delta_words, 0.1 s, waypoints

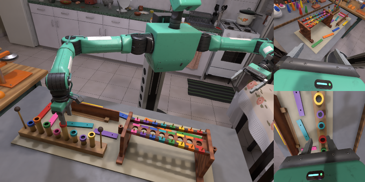R -275 615 565, 1 100 1, -15 1 -99, 50. L 602 452 733, -73 61 -32, -40 0 92, 110. Base. Camera 811, 6 60 80, 100 -10 0

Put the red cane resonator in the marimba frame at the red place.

R left 18 down 7 near 8 cw 3 L left 2 down 2 near 1 tipnear 1 cw 3 tipleft 1 B500500500
